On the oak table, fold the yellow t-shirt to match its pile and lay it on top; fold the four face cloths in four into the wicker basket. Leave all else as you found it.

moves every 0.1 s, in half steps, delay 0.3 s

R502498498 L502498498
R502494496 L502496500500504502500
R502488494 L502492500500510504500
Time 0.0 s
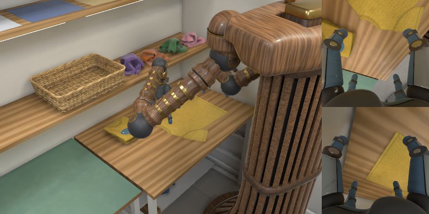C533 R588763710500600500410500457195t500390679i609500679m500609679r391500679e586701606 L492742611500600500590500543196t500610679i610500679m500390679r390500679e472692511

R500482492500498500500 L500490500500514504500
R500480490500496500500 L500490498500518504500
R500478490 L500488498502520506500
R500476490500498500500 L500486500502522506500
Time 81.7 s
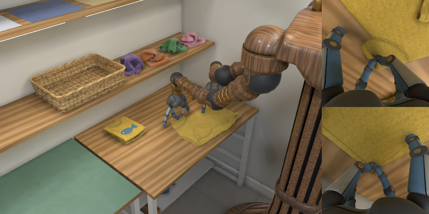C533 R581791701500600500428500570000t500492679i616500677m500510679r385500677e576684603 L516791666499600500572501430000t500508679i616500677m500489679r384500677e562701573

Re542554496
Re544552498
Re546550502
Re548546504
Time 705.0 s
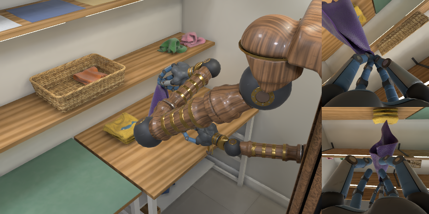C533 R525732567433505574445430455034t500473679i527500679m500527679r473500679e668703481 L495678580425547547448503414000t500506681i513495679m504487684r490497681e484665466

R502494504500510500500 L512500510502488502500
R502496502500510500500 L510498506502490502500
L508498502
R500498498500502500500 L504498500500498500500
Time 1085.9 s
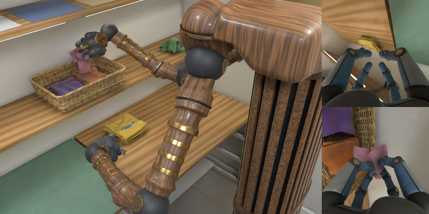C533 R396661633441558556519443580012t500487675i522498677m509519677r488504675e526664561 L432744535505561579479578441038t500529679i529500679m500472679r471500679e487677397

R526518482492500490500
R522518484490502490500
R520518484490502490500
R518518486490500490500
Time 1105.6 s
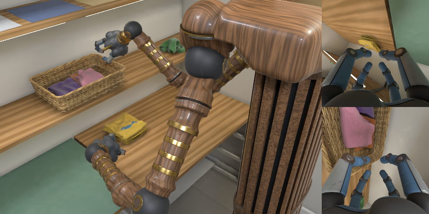C533 R425656624441558556510436576047t500466679i534500679m500533679r467500678e542682557 L432744536505561579479578441038t500529679i529500679m500472679r471500679e487677397

R554482506510490488500
R554484508512490486500
R554488512512488484500
R554494516514488482500
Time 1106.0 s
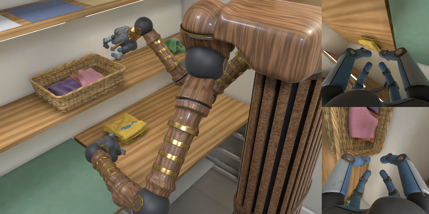C533 R436650623441557556501431572047t500466679i534500679m500533679r467500678e546685558 L432744536505561579479578441038t500529679i529500679m500472679r471500679e487677397

R554496520514488480500
R554500522516486478500e510506510
R552502526516484478500
R552506528516484476500
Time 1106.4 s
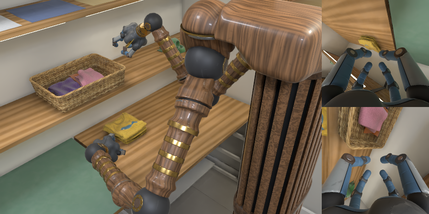C533 R448648625442559557486424564047t500466679i534500679m500533679r466500678e549687560 L432744536505561579479578441038t500529679i529500679m500472679r471500679e487677397

R552508532518486476500
R552512534518484476500
R552514536518484474500
R550514538518484474500
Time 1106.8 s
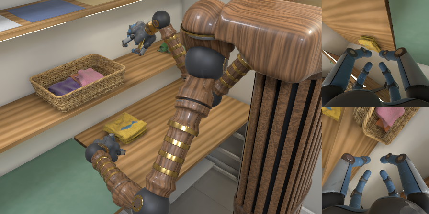C533 R459649631446561558466421551047t500466679i534500679m500533679r466500678e553690563 L432744536505561579479578441038t500529679i529500679m500472679r471500679e487677397

R550516540518482476500
R550516542518482478500
R550516542518484478500
R550516544516484478500
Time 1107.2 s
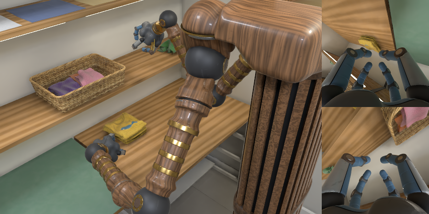C533 R469652639450563560445424534047t500466679i534500679m500533679r466500678e559692568 L432744536505561579479578441038t500529679i529500679m500472679r471500679e487677397

R550514544514484478500
R548512544512482476500
R548512544512482476500
R546512544512484476500
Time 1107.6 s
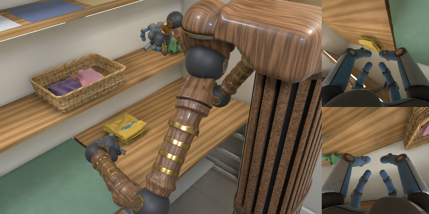C533 R480656648453563562429431516047t500466679i534500679m500533679r466500678e566695571 L432744536505561579479578441038t500529679i529500679m500472679r471500679e487677397

R546512544510484476500
R546510544510484474500
R546510544510484474500
R544510544508482474500
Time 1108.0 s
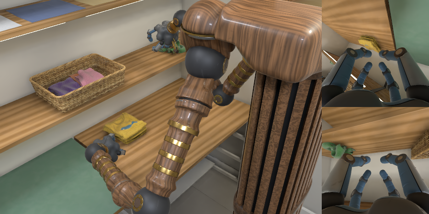C533 R490659658456566562416445499047t500466679i534500679m500533679r466500678e570696576 L432744536505561579479578441038t500529679i529500679m500472679r471500679e487677397

R544510544506482476500
R542510542506484476500
R540510540508484476500
R540510540508484476500
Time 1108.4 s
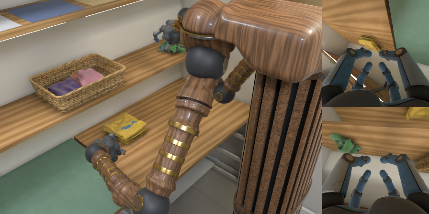C533 R499662667462570561408463484047t500466679i534500679m500533679r466500678e572696581 L432744536505561579479578441038t500529679i529500679m500472679r471500679e487677397

R540512540506484476500
R538512540506482478500
R534512538506484482500
R522506522504490488500
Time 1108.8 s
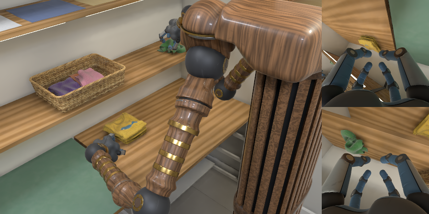C533 R508665677467573560406482470047t500466679i534500679m500533679r466500678e574695586 L432744536505561579479578441038t500529679i529500679m500472679r471500679e487677397

R510502506
hold
hold
hold
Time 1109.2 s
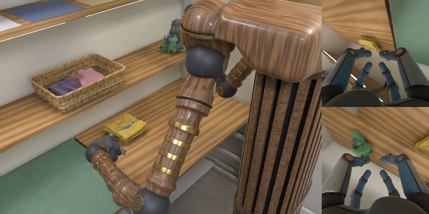C533 R514667684471575559409497459047t500466679i534500679m500533679r466500678e576694590 L432744536505561579479578441038t500529679i529500679m500472679r471500679e487677397

hold
hold
hold
R504500500
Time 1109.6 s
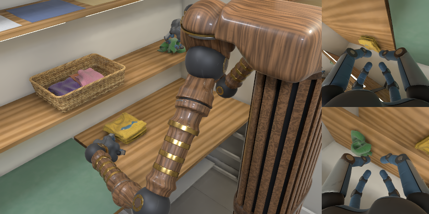C533 R514667684471575559409497459047t500466679i534500679m500533679r466500678e576694590 L432744536505561579479578441038t500529679i529500679m500472679r471500679e487677397

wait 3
R516506516502494492500
R530512532504486484500
R534514538504482482500
R532514536502482482500
R530514532502482484500
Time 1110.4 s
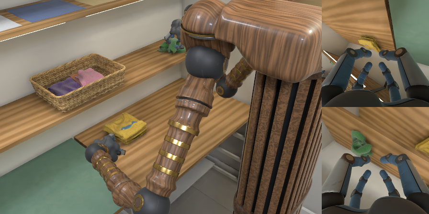C533 R515668685472576559410500457047t500466679i534500679m500533679r466500678e577694590 L432744535505561579479578441038t500529679i529500679m500472679r471500679e487677397

R530514530502484484500
R530514530502484484500
R528514530502484486500e502494514
R526514530500486486500
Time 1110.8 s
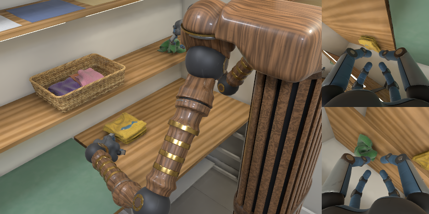C533 R522672693474578557417512445047t500466679i534500679m500533679r466500678e580693594 L432744536505561579479578441038t500529679i529500679m500472679r471500679e487677397

R524512526500486486500
R524512526502486486500
R522512524502486488500
R520512522500488488500
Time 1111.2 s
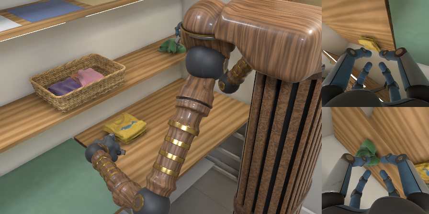C533 R527675700477581554427522436047t500466679i534500679m500533679r466500678e581692598 L432744536505561579479578441038t500529679i529500679m500472679r471500679e487677397

R522510522500488490500
R520510520500488490500
R518510516500490492500
R512504510
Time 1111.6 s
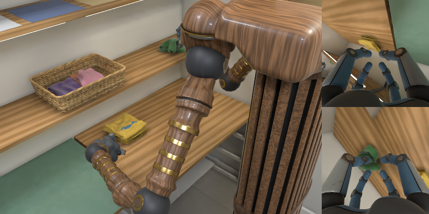C533 R532678705480583552436530429047t500466679i534500679m500533679r466500678e583691601 L432744536505561579479578441038t500529679i529500679m500472679r471500679e487677397

R504500502500498498500
hold
hold
hold
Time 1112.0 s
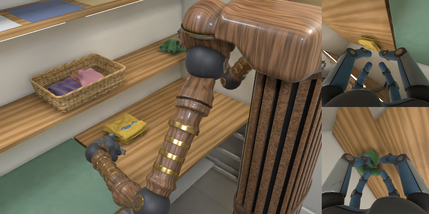C533 R535680709481584551443533424047t500466679i534500679m500533679r466500678e584690603 L432744536505561579479578441038t500529679i529500679m500472679r471500679e487677397

R504500500
R504502504t500501499i499500500m500499500r501500500
R502502510498500500500
R500504516496500498500t500501500
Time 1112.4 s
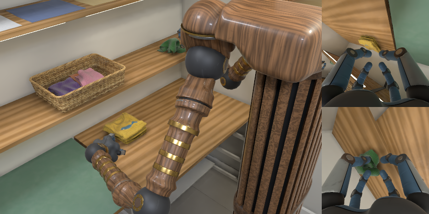C533 R535680709481584551444533424047t500466679i534500679m500533679r466500678e584690603 L432744536505561579479578441038t500529679i529500679m500472679r471500679e487677397

R498506520494500496500
R498508522492500496500
R498508524492502498500
R498508524492502498500
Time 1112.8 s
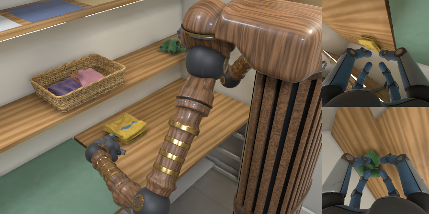C533 R534682711482585549444532423046t500467679i533500679m500533679r467500678e583689605 L432744536505561579479578441038t500529679i529500679m500472679r471500679e487677397

R500508524492500496500
R500508526490500496500
R498508524488500496500
R496508522488500496500
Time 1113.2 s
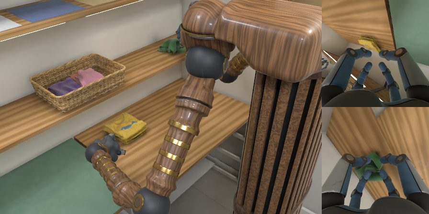C533 R533684717485589543444529422045t500468679i533500679m500533679r467500678e581684610 L432744536505561579479578441038t500529679i529500679m500472679r471500679e487677397

R496510520486500494500
R498514516486500494500
R500514514490500496500
R500518510494500498500
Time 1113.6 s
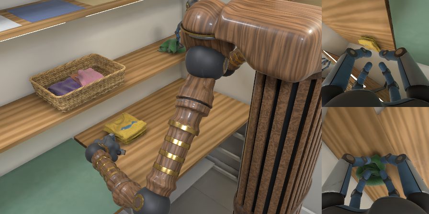C533 R532686722488593535445523419045t500468679i533500679m500533679r467500678e579678617 L432744536505561579479578441038t500529679i529500679m500472679r471500679e487677397

R500522508
R500522506
R500520504
R500516504
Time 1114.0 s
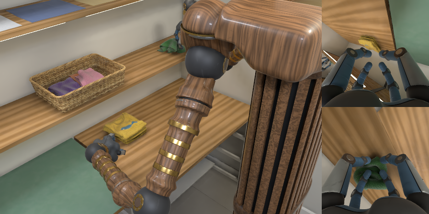C533 R532691725491596528446519418045t500468679i533500679m500533679r467500678e577673622 L432744536505561579479578441038t500529679i529500679m500472679r471500679e487677396

hold
Rm501502501r499500501
hold
hold
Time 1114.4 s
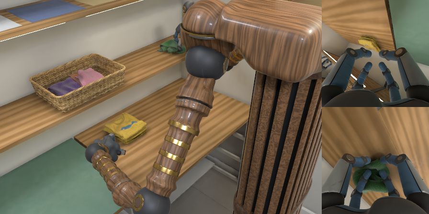C533 R531694726491596528446519418044t500468679i533500679m500531678r468500678e577673622 L432744536505561579479578441038t500529679i529500679m500472679r471500679e487677396

hold
Rt500505500i496500500m500498501r504500500
Rm500497501r505500500
R504504500t500505500i495500500m500496501r505500500
Rt500505500i495500500m500496500r506501500
Rt500505500i495500500m500495500r506501499
Rt500505500i495500500m500495500r507501499
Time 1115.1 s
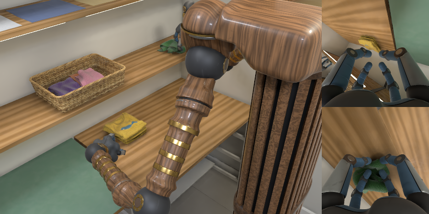C533 R531694726491596528446519418039t500471679i530500679m500530679r469499679e577673622 L432744536505561579479578441038t500529679i529500679m500472679r471500679e487677397

Rt500505500i495500500m500495500r507501499
Rt500505500i495500500m500495500r507501499
Rt500506500i495500500m500495500r507501499
Rt500506500i495500500m500495500r507502500
